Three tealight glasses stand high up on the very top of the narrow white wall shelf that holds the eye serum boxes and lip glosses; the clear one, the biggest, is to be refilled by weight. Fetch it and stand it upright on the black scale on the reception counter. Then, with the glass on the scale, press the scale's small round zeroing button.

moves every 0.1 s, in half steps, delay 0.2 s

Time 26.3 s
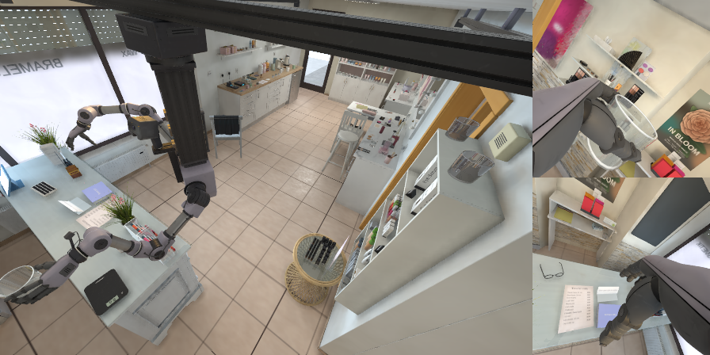C543 R222697515500600500411500454096t515488623i526605624m505606625r484606622l460602603e316655561 L304696312406517471474514595090t515506624i526398626m505404626r485403621l462406607e370762379

L471590498500538500500i499518504m499511500
L478598504500540500500i499517504m499511500
L485602505500538500500t504465501i499518504m499511500
L493608508500536500500i499517504m499511500
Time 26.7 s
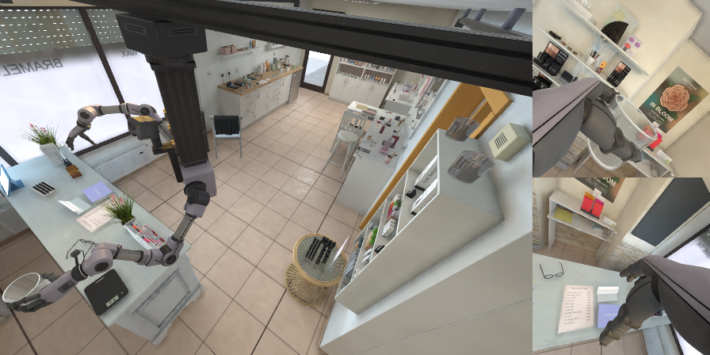C543 R222697515500600500411500454096t515488623i526605624m505606625r484606622l460602603e316655561 L296718313402518503505513599090t515506624i526398626m505404626r485403621l462406607e388772375

L500608509500532500500i499518504m499511500
L506608513498528501500i499517504m499511500
L509608514498526501500i499518504m499511500
L512612516500522500500i499517504m499511500
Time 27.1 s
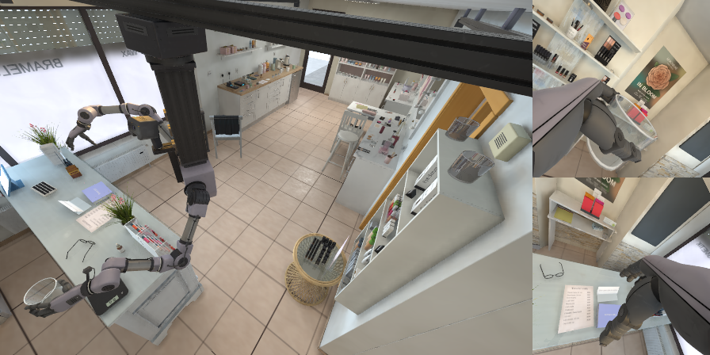C543 R223697515500600500411500454096t515488623i526605624m505606625r484606622l460602603e316655561 L295738316404518524526513596090t515506624i526398626m505404626r485403621l462406607e400776374

L515606517500518500500t504465501i499517504m499511500
L518608520500516500500i500517504m498511500
L522610523498514501500i500517503m498511499
L524606524497510499500i500517503m498511499
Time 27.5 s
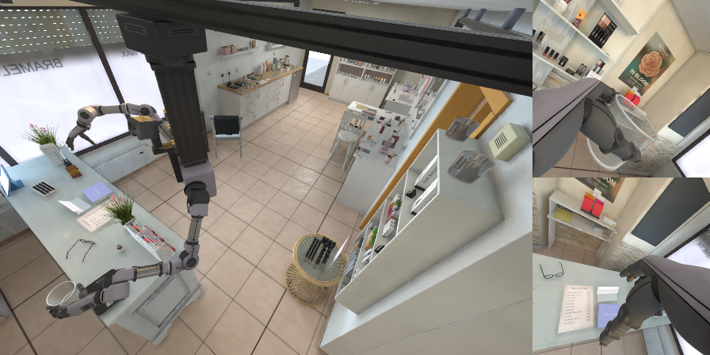C543 R222697515500600500411500454096t515488623i526605624m505606625r484606622l460602603e316655561 L298761321409517538541513590090t515506624i526398626m505404626r485403621l462406607e411780375

L526608528499506498500i500517504m498511500
L527602529500504500500i500517504m498510500
L529604533i500516503m498510500
L531600534i500516503m498511500
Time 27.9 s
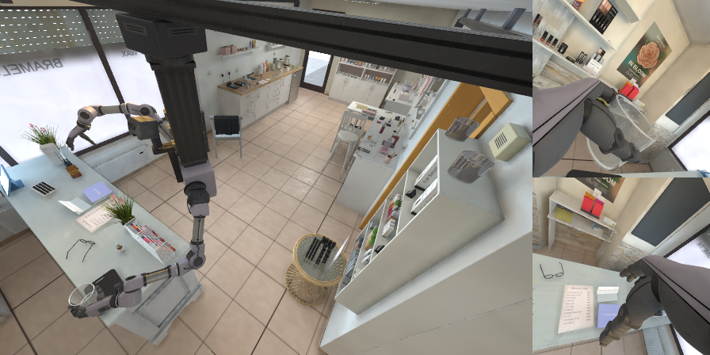C543 R222697515500600500411500454096t515488623i526605624m505606625r484606622l460602603e316655561 L303784326412517543546514588090t514506624i525399626m505404626r485403621l462406607e419783378

L531596534500498500500i500517504m498510500
L530584530i500517504m498510500
L525570526499496498500i500516503m498510500
L519550518i500516503m498511499
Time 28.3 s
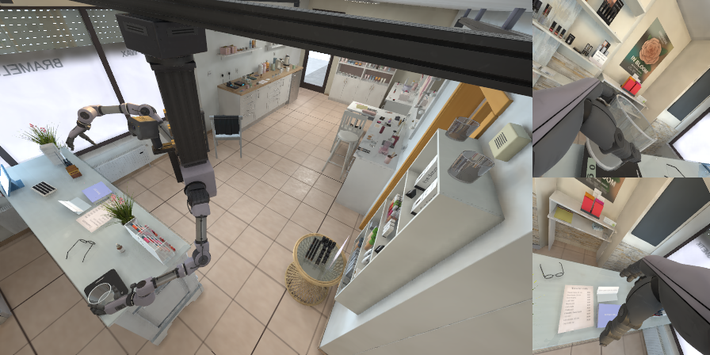C543 R222697515500600500411500454096t515488623i526605624m505606625r484606622l460602603e316655561 L309805333411517543545514588090t514506624i525399626m505404627r485403621l462406607e426787382

L514540516502498499500i500516503m498510499
L508520507i500516503m498510499
Li500516503m498510500
Li500516503m498510500
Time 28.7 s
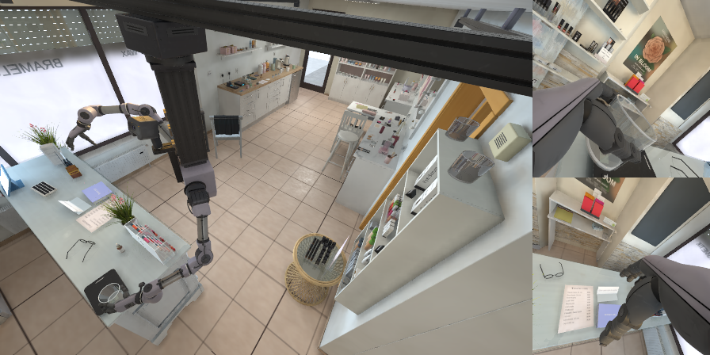C543 R222697515500600500411500454096t515488623i526605624m505606625r484606622l460602603e316655561 L313815337410517541543514589090t514506624i525399626m505404626r485403621l462406607e429789385

Li500516503m498510500
L496498502i500516503m498510500
L485502505i500516503m498510500
L469504510501500502500i500516503m498510500
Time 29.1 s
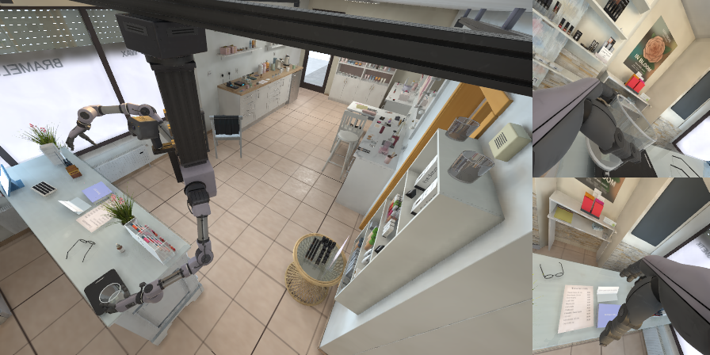C543 R222697515500600500411500454096t515488623i526605624m505606625r484606622l460602603e316655561 L313815337411517541544514589090t514506624i525399626m505404626r485403621l462406607e429789386

L453508517502500504500i500516503m498510499
L441510521502498504500i500516503m498510499
L425514528504498505500i500516503m498510499
L415516531504500505500i500516503m498510500
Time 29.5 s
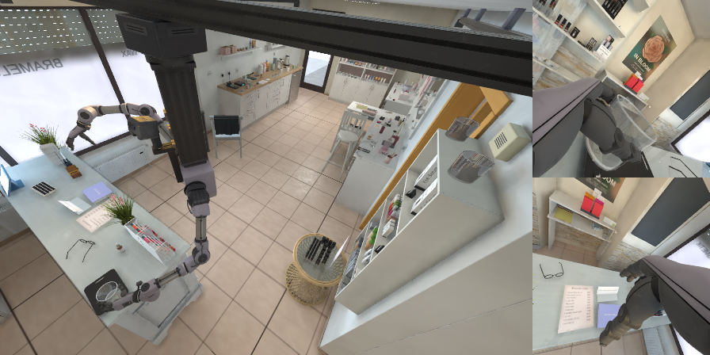C543 R222697515500600500411500454096t515488623i526605624m505606625r484606622l460602603e316655561 L304817340410515541543514589090t514506624i525399626m505404626r485403621l462406607e420792389

L415518531503500505500i500516503m498510500
L422520527503500505500i500516503m498510500
L436528523i500516503m498510500
L454532515501500502500i500516503m498510500
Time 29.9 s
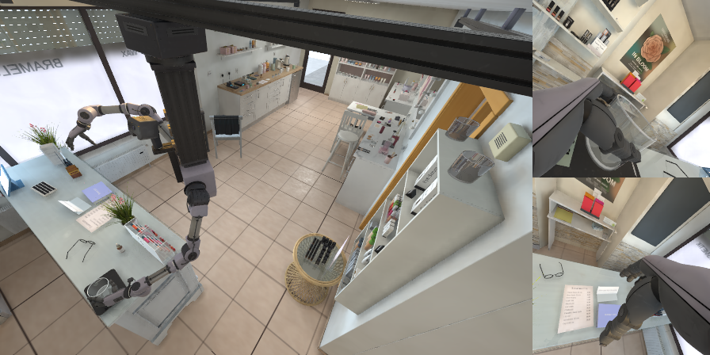C543 R222697515500600500411500454096t515488623i526605624m505606625r484606622l460602603e316655561 L287821347410510541543513590090t514506624i525399626m505404626r485403621l462406607e402792393

L477530507501500502500i500516503m498510500
L488524503i500516503m498510500
L496518502i500516503m498510500
L498512501i500516503m498510499
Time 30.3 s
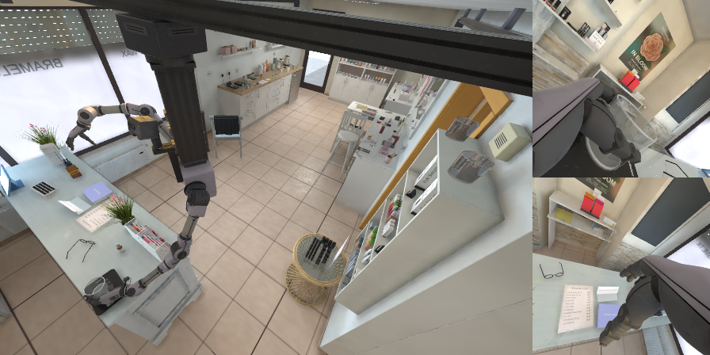C543 R222697515500600500411500454096t515488623i526605624m505606625r484606622l460602603e316655561 L280827349409508542542513590090t514506624i525399626m505404627r485403621l462406607e390787391

Li500516503m498510499
Li500516503m498510499
Li500516503m498510500
Li500516503m498510500
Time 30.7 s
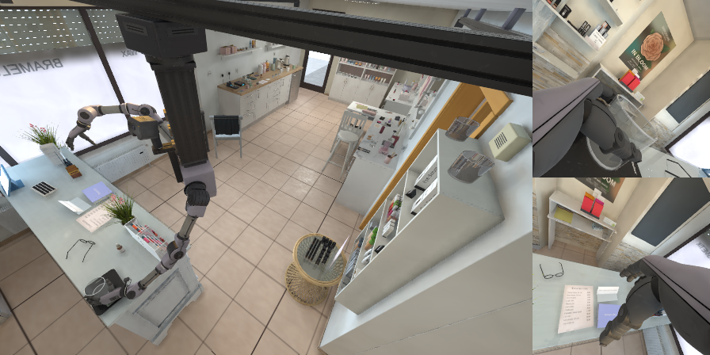C543 R222697515500600500411500454096t515488623i526605624m505606625r484606622l460602603e316655561 L279828349409508542542513590090t515506624i525399626m505404626r485403621l462406607e388785391

Lt502473502i500512503m498507500
Lt501491502i500504501m499502500l500499500
Lt500501500i500499500m500499500
Lr500499500
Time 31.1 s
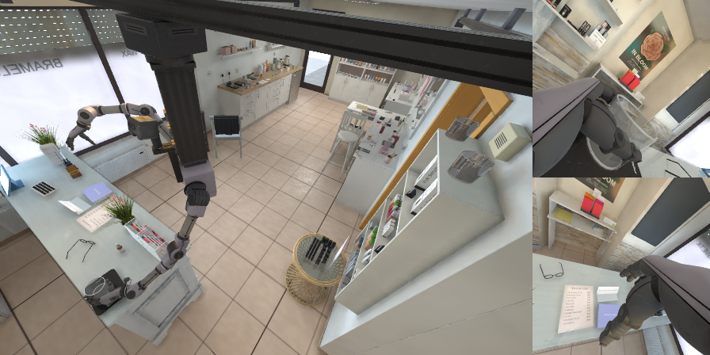C543 R222697515500600500411500454096t515488623i526605624m505606625r484606622l460602603e316655561 L279828349409508542542513590090t515506624i525399626m505404627r485403621l462406607e388785391

Li500499499m500499500r500498500l500499500
L500502500t499500500i500498499m500499500r500498500l500499499
Lt500502500i500496499m500497500r500496500l499498499
L500500500t500506498i501487494m500491499r499492500l499493497
